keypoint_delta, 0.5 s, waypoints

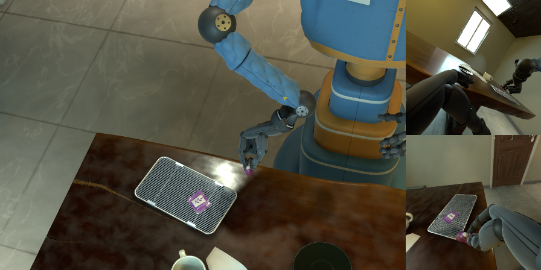R 4 1407 878, -23 75 -62, -84 17 52, 0, tips 17 38 123, 24 55 124, 6 44 67, -13 42 59. L 379 1438 982, -96 27 8, 13 19 97, 96, tips 17 13 122, 29 -106 123, 6 -107 125, -18 -107 121. Camera 2271, -7 82 57, 100 9 0

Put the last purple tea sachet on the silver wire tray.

R346511491478492498481492501t501502499i500497499m500500500r500500499 L499500500501500500501500500
